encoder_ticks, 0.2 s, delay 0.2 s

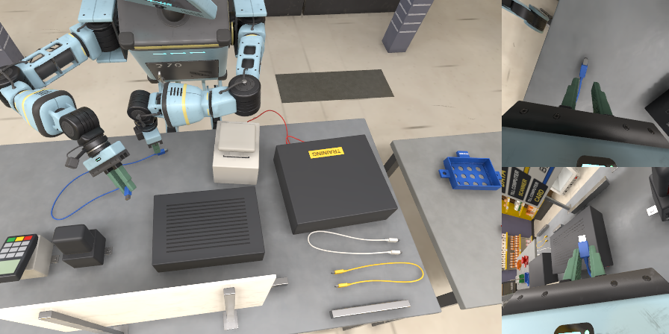R joints 121 49 -81 105 -108 50 74, 639 -151 197, 63 47 -62, 3 -81 -58, 16. L joints 123 -5 -93 91 92 -87 25, 407 -111 61, 0 1 -100, 94 34 0, 25. Torso joints 346. Base. Camera 1089 98 1012, -51 10 -85, 12 99 5
3424,2607,1126,3247,819,2622,2885,16,3451,1997,986,3080,3094,1060,2334,25,346,0,0,2048

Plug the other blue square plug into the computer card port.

3423,2606,1126,3247,819,2622,2885,0,3445,2006,981,3098,3087,1067,2341,25,346,0,0,2048
